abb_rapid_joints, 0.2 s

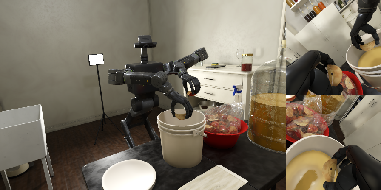R joints 103 31 -101 61 112 -53 -21, 655 -164 248, 0 -1 -100, 70 71 -1, 54, tips 15 12 124, 21 81 125, 4 81 126, -12 75 122, -28 77 109. L joints 117 25 -109 110 43 -64 93, 553 6 316, 40 -8 -91, -89 19 -41, 47, tips 15 -16 124, 21 -77 126, 4 -79 125, -12 -72 122, -27 -74 109. Torso joints 268. Camera 1332 -743 595, -85 46 -25, 49 87 -8
T_ROB_R: MoveAbsJ [103.0,31.2,-101.4,60.9,112.2,-53.4,-20.7], vmax, fine, tool0;
T_ROB_R: g_MoveTo 54.3;
T_ROB_R: Set_thumb [15.4,11.9,124.2];
T_ROB_R: Set_index [20.8,81.4,125.2];
T_ROB_R: Set_middle [4.4,81.1,125.5];
T_ROB_R: Set_ring [-12.4,74.8,121.7];
T_ROB_R: Set_little [-27.5,77.3,108.9];
T_ROB_L: MoveAbsJ [117.5,24.5,-109.1,110.3,42.7,-63.8,93.4], vmax, fine, tool0;
T_ROB_L: g_MoveTo 47.4;
T_ROB_L: Set_thumb [15.4,-15.6,124.0];
T_ROB_L: Set_index [21.1,-77.2,125.6];
T_ROB_L: Set_middle [3.5,-78.8,125.3];
T_ROB_L: Set_ring [-12.4,-72.0,121.6];
T_ROB_L: Set_little [-27.4,-74.4,109.2];
Set_torso [267.6];

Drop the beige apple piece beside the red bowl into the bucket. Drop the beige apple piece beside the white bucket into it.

T_ROB_R: MoveAbsJ [98.7,31.7,-101.3,61.7,109.8,-49.3,-20.9], vmax, fine, tool0;
T_ROB_R: g_MoveTo 39.6;
T_ROB_R: Set_thumb [15.2,23.3,123.3];
T_ROB_R: Set_index [21.1,74.8,125.3];
T_ROB_R: Set_middle [4.8,75.9,124.6];
T_ROB_R: Set_ring [-12.4,74.6,121.7];
T_ROB_R: Set_little [-27.5,77.2,108.9];
T_ROB_L: MoveAbsJ [117.5,24.6,-109.1,110.3,42.7,-63.9,93.5], vmax, fine, tool0;
T_ROB_L: g_MoveTo 32.8;
T_ROB_L: Set_thumb [16.2,-25.4,123.0];
T_ROB_L: Set_index [20.8,-71.0,125.0];
T_ROB_L: Set_middle [3.8,-73.0,124.2];
T_ROB_L: Set_ring [-12.4,-72.0,121.7];
T_ROB_L: Set_little [-27.2,-74.6,109.2];
